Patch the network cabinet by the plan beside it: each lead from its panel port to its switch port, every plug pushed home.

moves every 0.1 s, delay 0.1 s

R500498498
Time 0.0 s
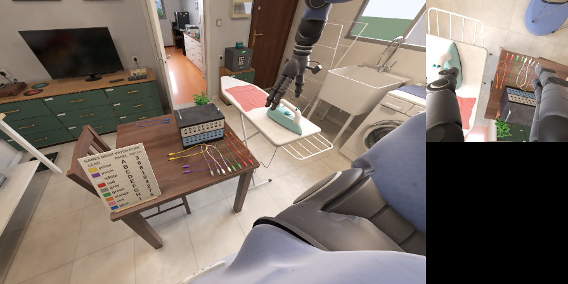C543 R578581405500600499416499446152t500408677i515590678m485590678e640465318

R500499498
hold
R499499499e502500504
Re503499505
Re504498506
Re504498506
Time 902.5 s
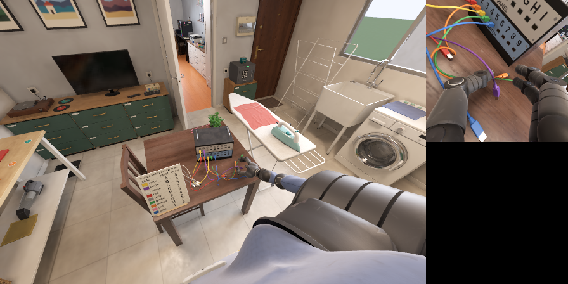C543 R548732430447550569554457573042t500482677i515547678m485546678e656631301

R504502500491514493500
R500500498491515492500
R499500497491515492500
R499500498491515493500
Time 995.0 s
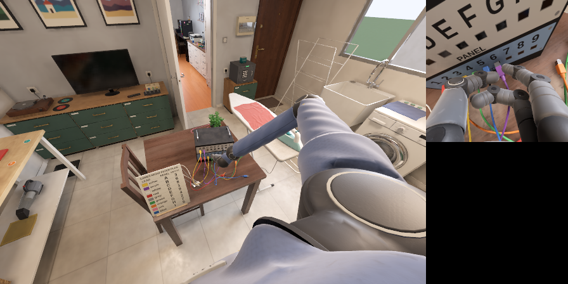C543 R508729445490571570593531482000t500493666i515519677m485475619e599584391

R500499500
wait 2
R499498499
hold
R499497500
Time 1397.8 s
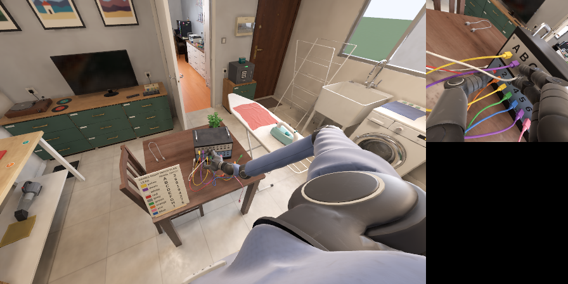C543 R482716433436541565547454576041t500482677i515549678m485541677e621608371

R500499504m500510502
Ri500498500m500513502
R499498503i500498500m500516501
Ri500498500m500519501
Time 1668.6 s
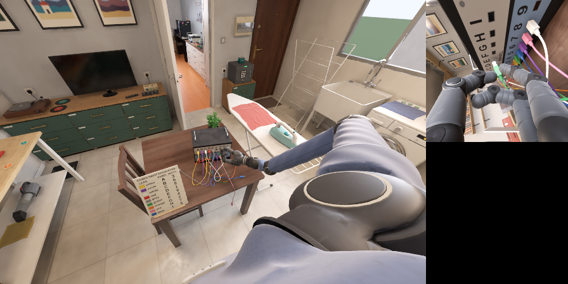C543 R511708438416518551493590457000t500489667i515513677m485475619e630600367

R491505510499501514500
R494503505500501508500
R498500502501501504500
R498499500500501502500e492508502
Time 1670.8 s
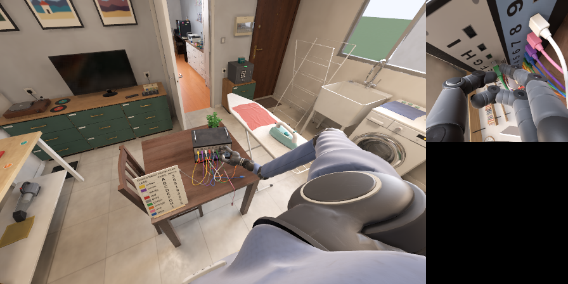C543 R507711445415505552477586455000t500489667i515513677m485475619e622610368

R499498501
hold
R499498501
hold
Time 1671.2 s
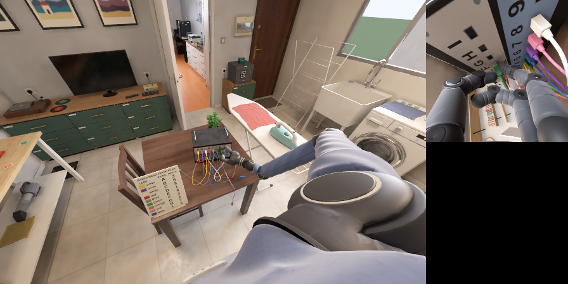C543 R507711445415505553477586455000t500489667i515513677m485475619e622610368

hold
hold
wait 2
R498498500500502498500
R498497500500503496500
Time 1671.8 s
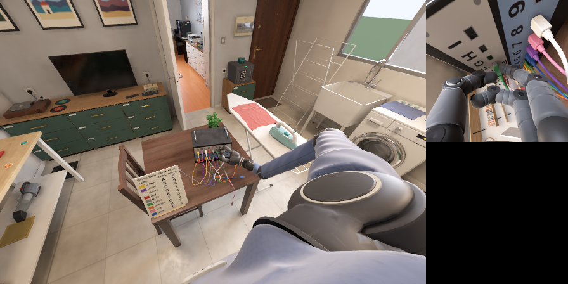C543 R507711445416505554477586455000t500489666i515513677m485475619e623610368

R499497501499499497500
R501497502498494499500
R501499502500495503500
R500500502502498507500
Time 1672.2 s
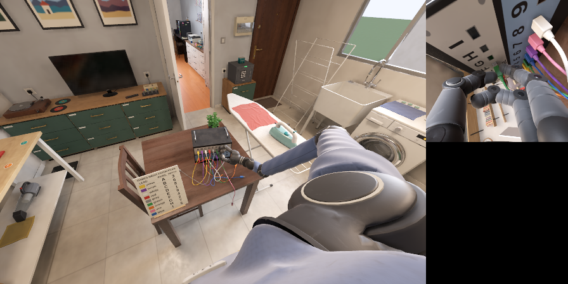C543 R508711446414507550480586453000t500490666i515514677m485475619e623608368

R497500500502503506500
R497498499500507502500
R498497499498504497500
R499496500498499494500
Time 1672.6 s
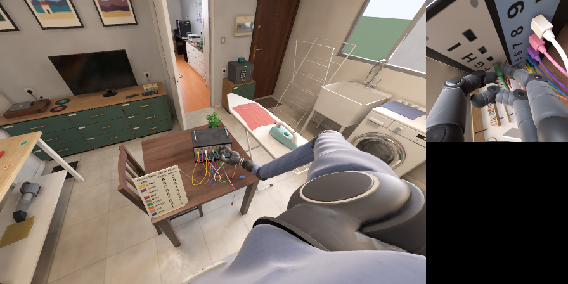C543 R507711446416504555475585455000t500490666i515514677m485475619e622611367

R500497501500496497500
R500499502501496501500
R499499501501499501500
R499498500500502500500
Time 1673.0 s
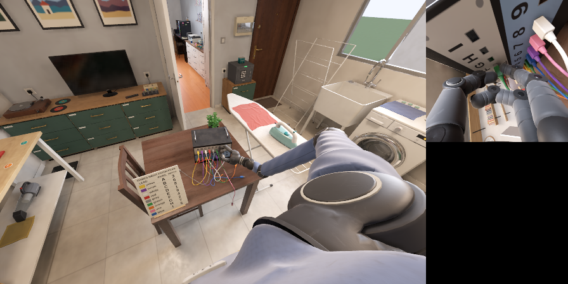C543 R507711446414505551478586454000t500490666i515514677m485475619e622610368

hold
hold
hold
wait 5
Rt500485503i500510500
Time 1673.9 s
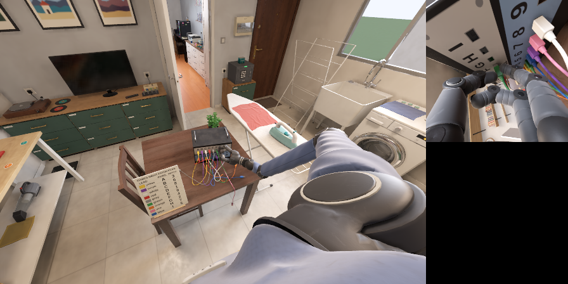C543 R507710446415506553477586454000t500490666i515514677m485475619e623610368

Rt500487501
Rt500490499i500511500
R499498498t500489500i500507501
Rt500495501i500500501
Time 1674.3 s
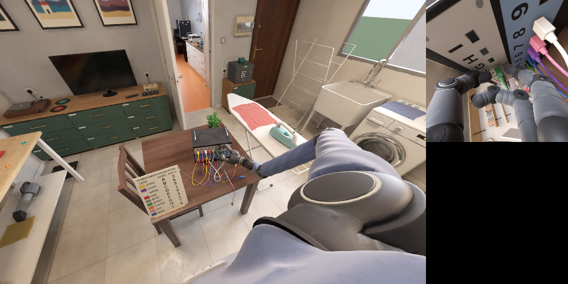C543 R507711446415506553477586454000t500477666i515524677m485475619e623610368

Rt500497502i500497501
Ri500496501
Rt500501501
hold
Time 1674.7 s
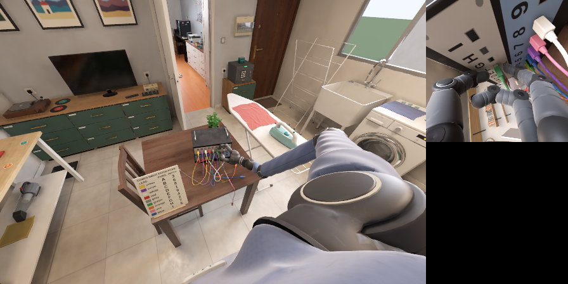C543 R507710446415506553477586454001t500474669i515521678m485475619e623610368

hold
R511497495498500501500
R522495491494501504500e509495496
R523494490480503511500
R514494490465505518500
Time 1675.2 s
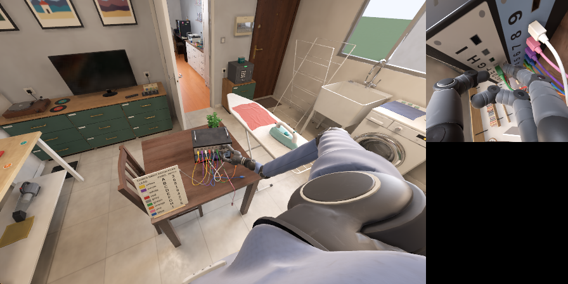C543 R513710444416506553473581448001t500474669i515521678m485475619e627606366

R510493490458507522500
R508493488457508523500
R506493487457509524500e515486493
R505493486457510525500e513487494
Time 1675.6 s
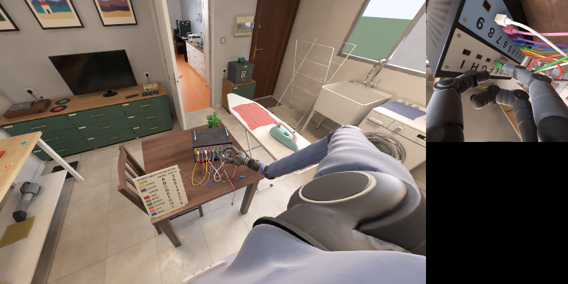C543 R517708440418513556448526419001t500474669i515521678m485475619e635601362

R503492487457511525500e513488493
R503492487458511524500e513489492
R502492486459512525500e511488494
R501493485460514525500
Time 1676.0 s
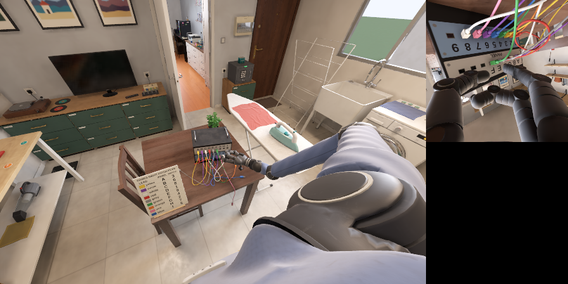C543 R519705435422521559439456435001t500474669i515521678m485475619e640595359

R499495486460515526500
R497498486460515526500
R495504489461516527500
R492506494462517527500
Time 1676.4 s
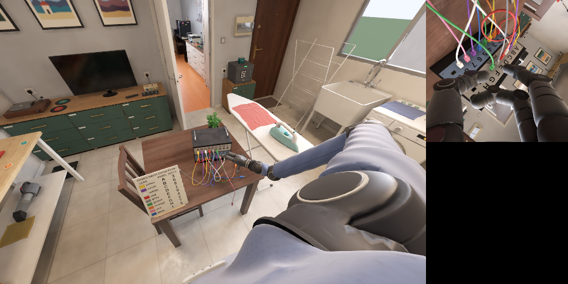C543 R518705430426528561456411488001t500474669i515521678m485475619e643593357

R491509497462518527500e496506502
R491509499462519527500e495505503
R491508500463520527500e495507502
R491509500464520527500e496507501
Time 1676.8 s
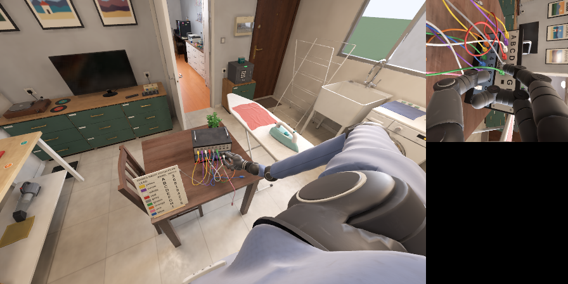C543 R515710429431535563499412547001t500474669i515521678m485475619e642596357

R491509500465521527500e496508501
R492508500467521525500e496508501
R495504499479514516500
R499500499492505506500
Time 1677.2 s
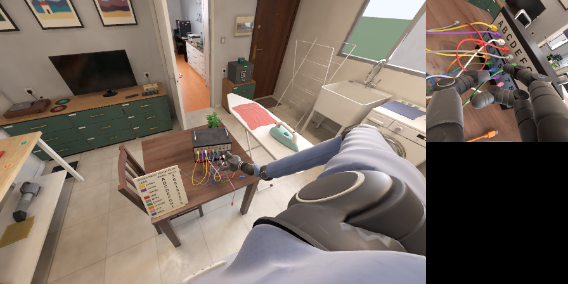C543 R512713430435541564544451575001t500474669i515521678m485475619e640598358

R500498499
hold
hold
hold
Rt500496501i500511500m500502509
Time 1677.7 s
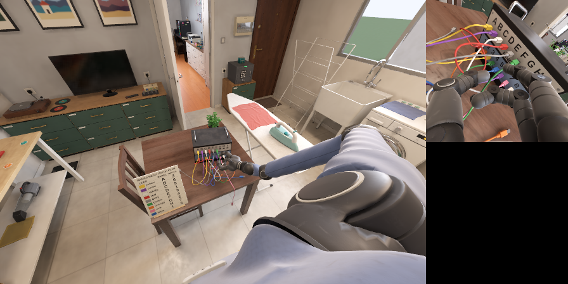C543 R511714430436542564546455576001t500474669i515521678m485475619e641598358

Ri500512501m500507513
Ri500512500m500507512
Rt500499500i500513500m500508513
Ri500513499m500509512
